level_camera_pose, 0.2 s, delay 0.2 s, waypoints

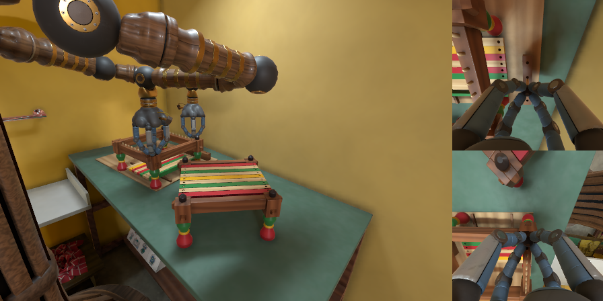R -288 338 839, 0 100 0, -98 0 -18, 19, tips 0 -17 179, 19 1 179, 0 21 180, -20 0 179. L -175 382 1207, 0 100 0, -17 0 99, 15, tips 0 16 178, 17 0 178, 0 -19 178, -17 0 179. Base. Camera 517, 1 37 93, 100 -3 0
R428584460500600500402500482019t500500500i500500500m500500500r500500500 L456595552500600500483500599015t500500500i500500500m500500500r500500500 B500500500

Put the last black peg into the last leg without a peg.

R428581460500600499401500483038t500489500i510499500m500509499r490500499 L454577550500600500483500599001t500482489i471499480m500527482r530500480
